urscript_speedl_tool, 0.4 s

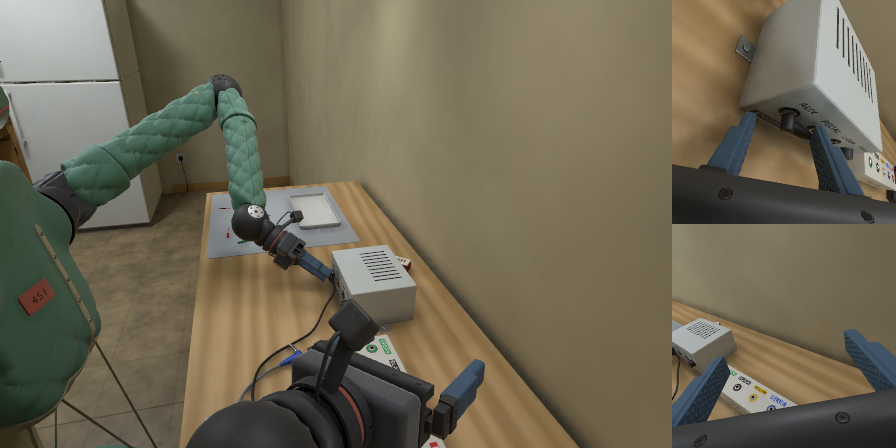R 80 295 314, 63 21 75, 78 -14 -62, 110. L -27 524 815, 82 51 -25, 18 -64 -75, 53. Camera 570, 0 44 90, 100 0 0

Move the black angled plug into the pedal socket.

speedl(in_tool([0.000, 0.001, -0.003, 0.00, 0.00, 0.00]), a=5) # right
rq_move(0) # right
speedl(in_tool([-0.001, 0.003, 0.011, 0.00, 0.00, 0.00]), a=5) # left
rq_move(132) # left
